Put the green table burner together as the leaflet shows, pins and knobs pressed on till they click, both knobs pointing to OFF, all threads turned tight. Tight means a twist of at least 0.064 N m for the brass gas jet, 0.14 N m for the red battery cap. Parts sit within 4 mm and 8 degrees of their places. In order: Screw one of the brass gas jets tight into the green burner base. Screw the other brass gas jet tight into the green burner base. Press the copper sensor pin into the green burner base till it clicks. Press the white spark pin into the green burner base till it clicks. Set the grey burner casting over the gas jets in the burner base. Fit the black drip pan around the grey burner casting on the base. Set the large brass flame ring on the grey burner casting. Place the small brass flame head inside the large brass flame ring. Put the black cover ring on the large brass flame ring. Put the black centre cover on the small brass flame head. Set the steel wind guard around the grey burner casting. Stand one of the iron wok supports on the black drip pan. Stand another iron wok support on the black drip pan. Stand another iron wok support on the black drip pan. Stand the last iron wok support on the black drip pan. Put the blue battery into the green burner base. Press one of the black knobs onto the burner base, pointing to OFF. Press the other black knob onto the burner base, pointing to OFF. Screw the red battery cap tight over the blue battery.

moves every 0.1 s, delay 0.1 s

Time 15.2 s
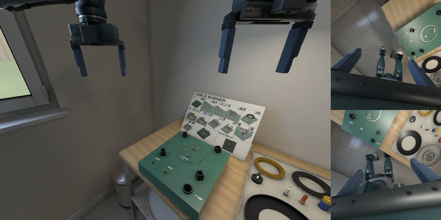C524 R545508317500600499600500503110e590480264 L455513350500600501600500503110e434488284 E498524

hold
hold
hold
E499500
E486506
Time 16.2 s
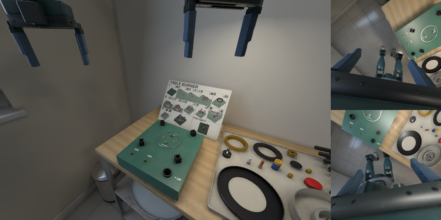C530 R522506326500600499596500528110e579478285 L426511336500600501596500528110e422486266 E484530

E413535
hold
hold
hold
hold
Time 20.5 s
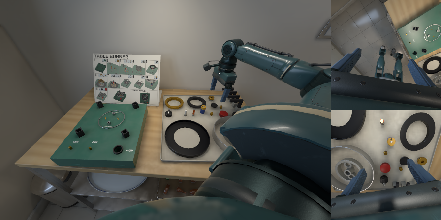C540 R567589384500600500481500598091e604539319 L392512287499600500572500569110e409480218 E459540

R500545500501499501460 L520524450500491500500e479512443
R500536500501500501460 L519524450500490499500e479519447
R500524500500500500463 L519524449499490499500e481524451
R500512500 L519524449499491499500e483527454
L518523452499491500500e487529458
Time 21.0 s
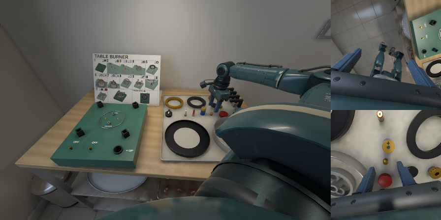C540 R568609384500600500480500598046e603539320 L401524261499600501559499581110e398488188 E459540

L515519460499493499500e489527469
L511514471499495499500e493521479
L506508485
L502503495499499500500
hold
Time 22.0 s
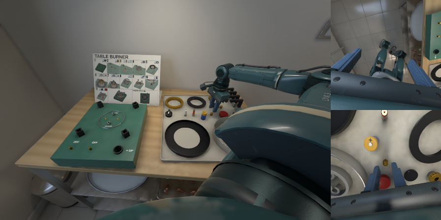C540 R568610384500600500472500596027e603539320 L408533243499600501549500587110e394500172 E459540

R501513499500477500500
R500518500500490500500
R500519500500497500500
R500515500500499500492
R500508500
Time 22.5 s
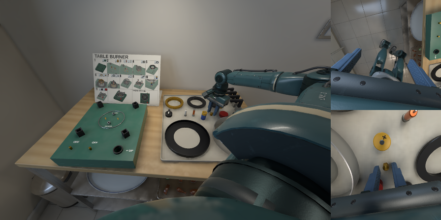C540 R568618384500600500440500580027e602539321 L408533243499600501549500587110e394500172 E459540

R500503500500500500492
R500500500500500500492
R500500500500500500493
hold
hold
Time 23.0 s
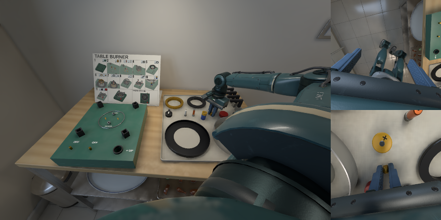C540 R568620384500600500439500579014e602540322 L408533243499600501549500587110e394500172 E459540

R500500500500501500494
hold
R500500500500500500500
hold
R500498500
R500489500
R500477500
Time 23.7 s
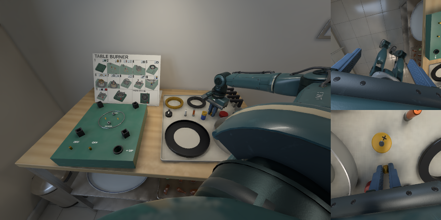C540 R568620384500600500440500580013e602540322 L408533243499600501549500587110e394500172 E459540

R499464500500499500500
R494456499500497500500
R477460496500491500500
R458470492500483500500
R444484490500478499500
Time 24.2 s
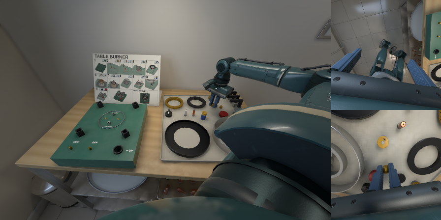C540 R564602383499600500435499576013e603538320 L408533243499600501549500587110e394500172 E459540

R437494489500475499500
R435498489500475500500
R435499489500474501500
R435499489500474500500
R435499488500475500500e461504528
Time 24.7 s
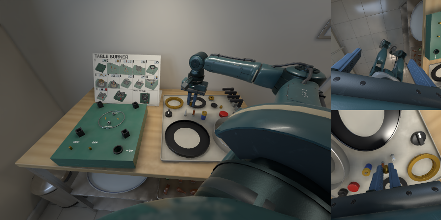C540 R531597378500600500409500541013e591542332 L408533243499600501549500587110e394500172 E459540

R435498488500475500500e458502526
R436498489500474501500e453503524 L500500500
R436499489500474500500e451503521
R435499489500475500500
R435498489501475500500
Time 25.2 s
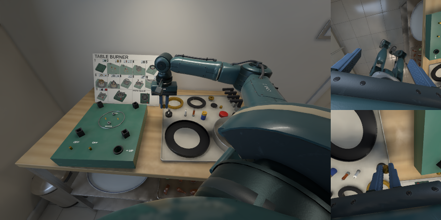C540 R497597372500600500400500494013e567544346 L408533243499600501549500587110e394500172 E459540

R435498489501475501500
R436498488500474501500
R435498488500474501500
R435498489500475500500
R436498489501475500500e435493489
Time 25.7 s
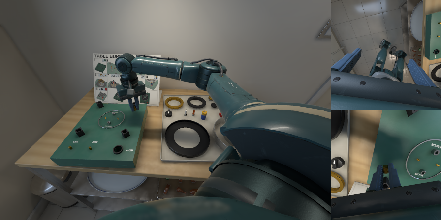C540 R462596366500600499414500449013e535545350 L408533243499600501549500587110e394499172 E459540

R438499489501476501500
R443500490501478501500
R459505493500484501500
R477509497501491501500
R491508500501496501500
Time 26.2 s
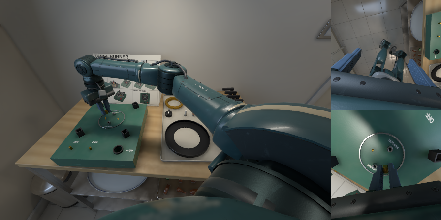C540 R432596360500600499441500419013e505543341 L408533243499600501549500587110e394500172 E459540

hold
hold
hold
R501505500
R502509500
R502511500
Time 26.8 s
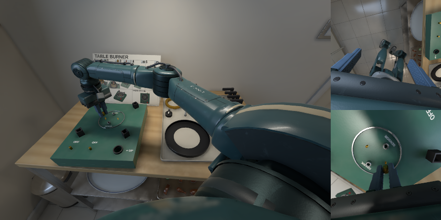C540 R430599360499600500444500417013e502544340 L408533243499600501549500587110e394500172 E459540

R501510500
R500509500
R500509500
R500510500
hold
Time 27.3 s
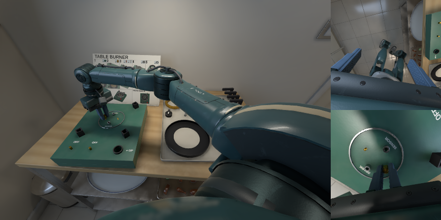C540 R430604360499600500444500417013e503547340 L408533243499600501549500587110e393500173 E459540

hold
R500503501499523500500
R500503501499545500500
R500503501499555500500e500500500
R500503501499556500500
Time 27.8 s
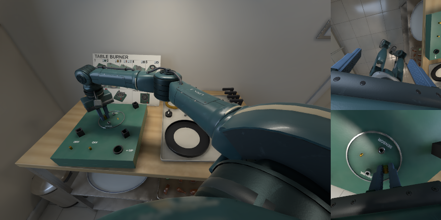C540 R430604360499600500421500438013e503548340 L408533243499600501549500587110e394500173 E459540

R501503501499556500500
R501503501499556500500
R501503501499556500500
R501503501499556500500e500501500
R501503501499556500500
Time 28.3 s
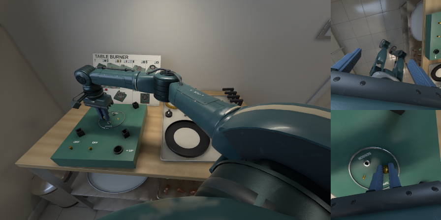C540 R430604360500600501403500524013e503548340 L408533243499600501549500587110e394500172 E459540

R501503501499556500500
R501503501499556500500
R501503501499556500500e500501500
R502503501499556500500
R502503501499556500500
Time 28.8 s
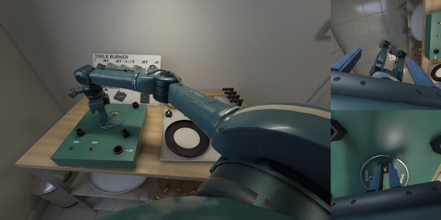C540 R430604360500600501478499598013e502549339 L408533243499600501549500587110e394500172 E459540

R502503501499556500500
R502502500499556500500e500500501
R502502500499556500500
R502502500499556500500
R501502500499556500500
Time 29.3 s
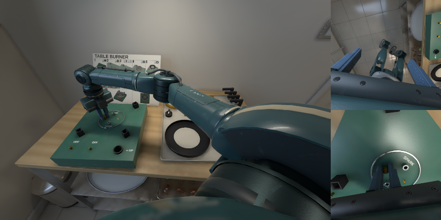C540 R430604360500600501571500571013e503549339 L408533243499600501549500587110e394499172 E459540

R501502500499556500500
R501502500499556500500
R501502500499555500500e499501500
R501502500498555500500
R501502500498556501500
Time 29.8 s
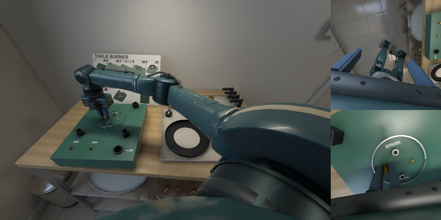C540 R430604360500600501598500478013e502551339 L408533243499600501549500587110e394500172 E459540

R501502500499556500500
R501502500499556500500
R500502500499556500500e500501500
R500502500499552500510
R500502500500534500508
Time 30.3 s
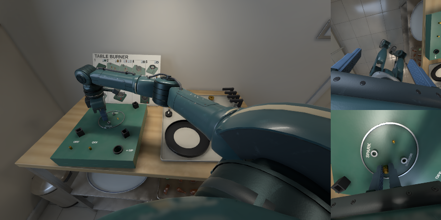C540 R430604360500600500534500406013e502552339 L408533243499600501549500587110e394500172 E459540

hold
hold
hold
hold
R500500501500479500500
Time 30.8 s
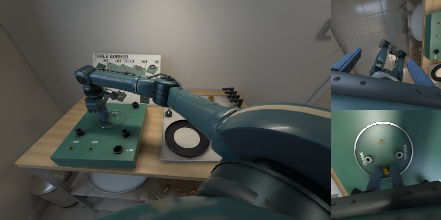C540 R430604360500600500504500400021e502552339 L408533243499600501549500587110e394499172 E459540

R500500500500458500500
R500500500500449500500
R500500500500448500500
R500500500500448500500e500494501
R500500500501448500500
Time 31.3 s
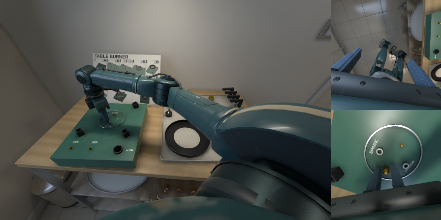C540 R430604360500600499573500431021e502552339 L408533243499600501549500587110e394499172 E459540

R500499501501448500500
R500500500500448500500
R500500500500448500500
R500500500500448500500
R500500500501448500500e500496501
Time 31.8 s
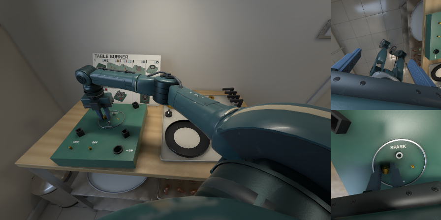C540 R431604360500600500598500519021e502551339 L408533243499600501549500587110e394499172 E459540

R500500500501448500500
R500500500500448500500
R500500500500448500500
R500500499501448500500
R500500500501448500500e500496501
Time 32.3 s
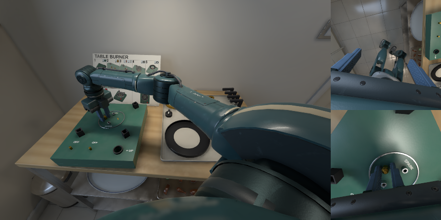C540 R431605360500600500541500591021e502550339 L408533243499600501549500587110e394500172 E459540

R500500500501448499500
R500500500500448500500
R500501500500448500500
R500500500500448500500
R500500500501448500500e500496501
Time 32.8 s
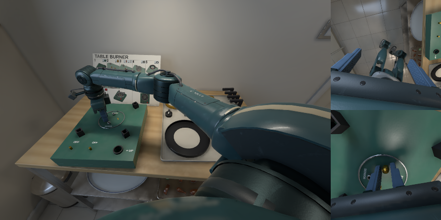C540 R431605360500600500450500586021e503549339 L408533243499600501549500587110e394500172 E459540

R500500500501452500500
R500500500500469500500
R500500500500488500500
hold
R500500500500500500492
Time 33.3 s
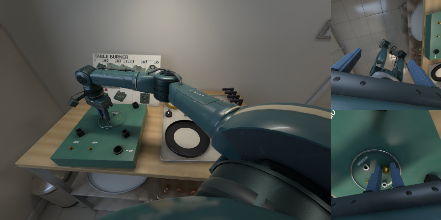C540 R430605360500600500411500546021e503548340 L408533243499600501549500587110e394500172 E459540

hold
hold
R500500500500501500493
hold
R500500500500500500500
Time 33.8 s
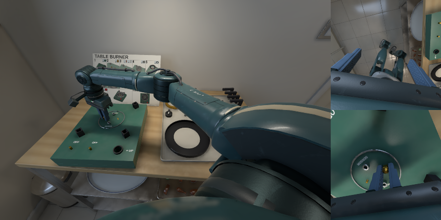C540 R430605360500600500411500546014e503548340 L408533243499600501549500587110e394500172 E459540

R500500500500503500500
R500500500500521500494
R500500500500540500500
R500500500500550500500e500500500
R500500500500552500500
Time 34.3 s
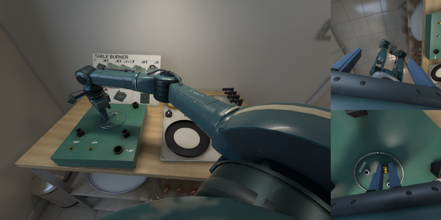C540 R430605360500600500436500577013e503549339 L408533243499600501549500587110e394500172 E459540

R500500500499552500500
R500500500499552500500
R500500500500552500500e499499500
R500500501500552500500
R500500501499552500500
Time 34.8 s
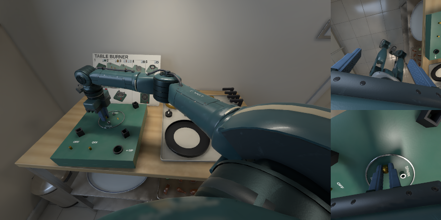C540 R431604360500600500525500597013e502549339 L408533243499600501549500587110e394499172 E459540

R500500501499552500500
R500500501500552500500
R500500501500553500500e500499500
R500500501500553500500
R500500502500552500500
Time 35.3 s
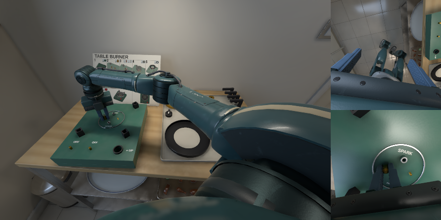C540 R430605360501600500593499536013e502550339 L408533243499600501549500587110e394500172 E459540

R501500502500552501500
R501500502500552501500
R501500502499552500500
R501500501499552500500e501500500
R501500501500553500500
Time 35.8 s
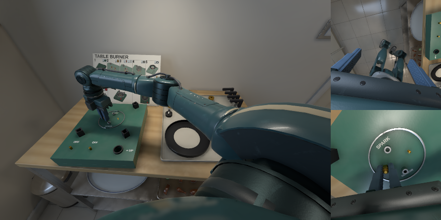C540 R430605360500600500588500453013e502552339 L408533243499600501549500587110e394500172 E459540

R501500501500553500500
R502500501500552500500
R502500501500548500510
R502500501500531500508
R502500501500512500500
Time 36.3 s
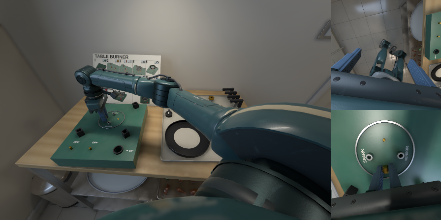C540 R430605360500600500509500400019e502553338 L408533243499600501549500587110e394500172 E459540

R500500500
hold
hold
hold
R500500500500478500500e501497501
R500500500500455500500
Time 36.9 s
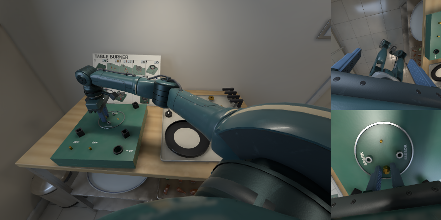C540 R430605360500600500504500400021e502553338 L408533243499600501549500587110e394500172 E459540

R500499500500446500500
R500500500500445500500e501495501
R500500500500445500500
R500500501501445500500
R500500500501445500500
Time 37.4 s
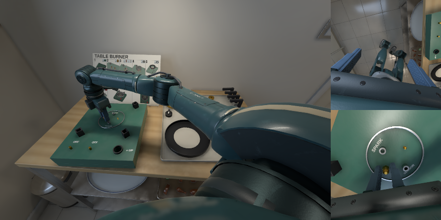C540 R431604360500600500582500442021e502551339 L408533243499600501549500587110e394499172 E459540

R500500500500445500500
R500500500500445500500e499495501
R500500500500445500500
R500500500501445500500
R500500500501445500500
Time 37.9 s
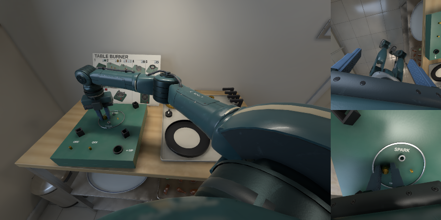C540 R431604360500600500592500538021e502550339 L408533243499600501549500587110e394499172 E459540

R500500500500445500500
R500500500500445500500e500495501
R500500499501445500500
R500499500501445500500
R500500500500445500500
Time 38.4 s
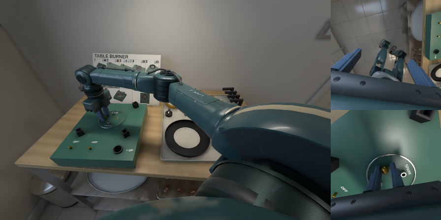C540 R431604360500600500517500599021e503548340 L408533243499600501549500587110e394499172 E459540

R500500500500445500500
R500501500501445500500
R500500500501445500500e501497500
R500500500501445500500
R500500500501445500500
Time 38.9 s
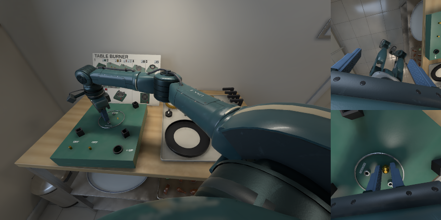C540 R431605360500600500426500567021e503549340 L408533243499600501549500587110e394500172 E459540

R500501500500445499500
R500500500500445499500e498495500
R500499499500445500500
R500499500501449501500
R500500500500467501500
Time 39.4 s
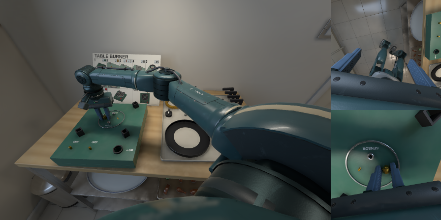C540 R431604360500600500404500473021e503547340 L408533243499600501549500587110e394499172 E459540

R500501500500487500500
hold
R500500500500500500492
hold
hold
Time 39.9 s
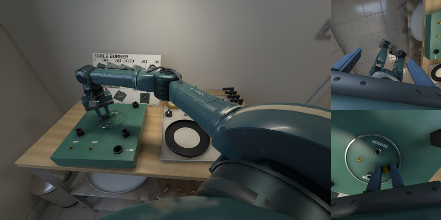C540 R430604360500600500416500446021e503547340 L408533243499600501549500587110e394499172 E459540

R501500501500501499494
hold
R501500501501500500494
hold
hold
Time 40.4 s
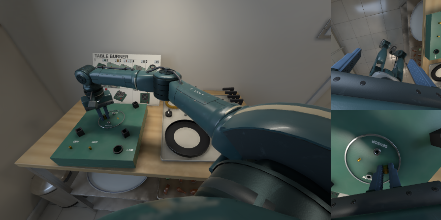C540 R430604360500600500416500446014e503547340 L408533243499600501549500587110e394499172 E459540

R501500501500523500500
R501500501500545500500
R501500501500555500500e500500500
R501500501499555500500
R501500501499556500500
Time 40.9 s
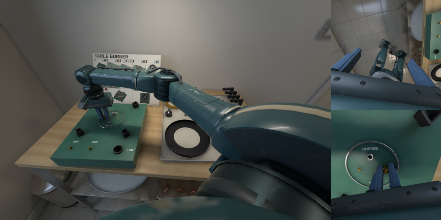C540 R430604360500600500400500494013e503548340 L408533243499600501549500587110e394499172 E459540

R501500501499556500500
R501500501500556500500e501500500
R501500501500556500500
R501500501499556500500
R501500501499556500500
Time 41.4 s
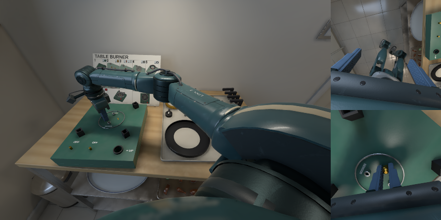C540 R430605360500600500442500581013e503548339 L408533243499600501549500587110e394500172 E459540

R501500501500556500500e501500500
R501500501500556500500
R501500501499556500500
R501500501499556500500
R501500501500556500500e501501500
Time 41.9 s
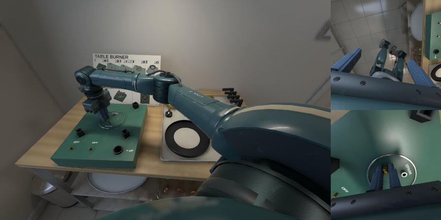C540 R430605360500600500528500596013e502550339 L408533243499600501549500587110e394500172 E459540

R501500501500556500500
R501500501499556500500
R501500501499556500500e502501500
R501500501500556500500
R501500501500556500500
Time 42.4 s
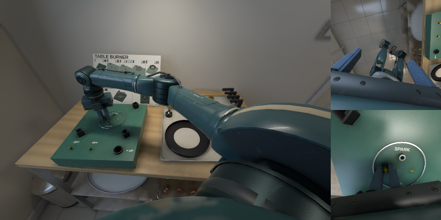C540 R430605360500600500598500518013e502551339 L408533243499600501549500587110e394500172 E459540

R501499500499556500500
R501499501499556500500e500501500
R501499501500556500500
R501499501500556500500
R501499501500556500500
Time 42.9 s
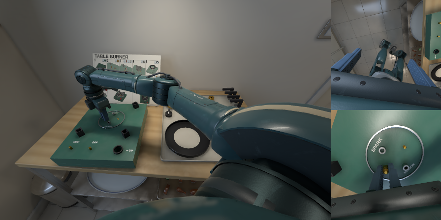C540 R430605360500600500568500426013e502552339 L408533243499600501549500587110e394500172 E459540

R501499501500552500510e502501500
R501499501500533501508
R500500500500513501500
hold
R499500499
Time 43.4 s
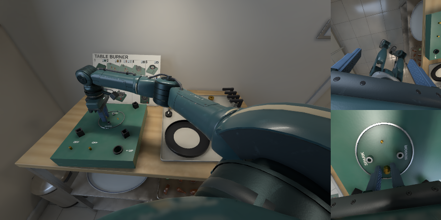C540 R431605360500600500504500400021e503553339 L408533243499600501549500587110e394500172 E459540

hold
hold
hold
R500500500500478500500
R500500500500455500500
R500500500500445500500
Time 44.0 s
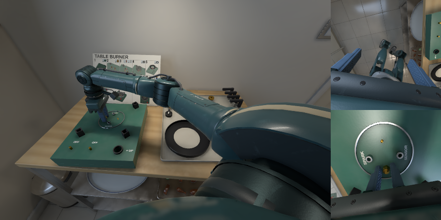C540 R431605360500600500516500401021e503553339 L408533243499600501549500587110e394500172 E459540

R500500500501445500500e501496501
R500500500501445500500
R500500500501445500500
R500500500500445499500
R500500500500445499500e499494500
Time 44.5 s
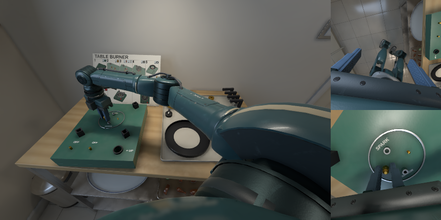C540 R430605360500600500592500460021e503552339 L408533243499600501549500587110e394500172 E459540

R500500500500445500500
R501500501501445500500
R500500500501445500500
R500500500500445500500
R500500500500445500500e500495501
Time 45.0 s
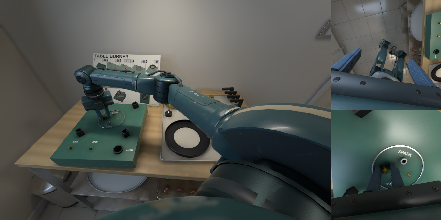C540 R431604360500600500583500556021e502550339 L408533243499600501549500587110e394499172 E459540

R500500500500445500500
R500499500501445500500
R500500500501445500500
R500500500500445500500
R500500500500445500500
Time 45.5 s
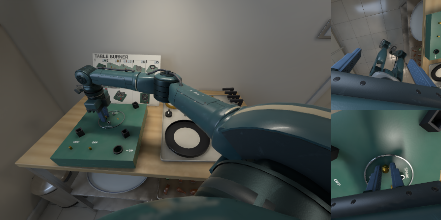C540 R431604360500600501497499600021e503549340 L408533243499600501549500587110e394500172 E459540

R500500500501445500500e500497501
R500500500501445500500
R500500500500445500500
R500500500500445500500
R500500500501445500500e499496501
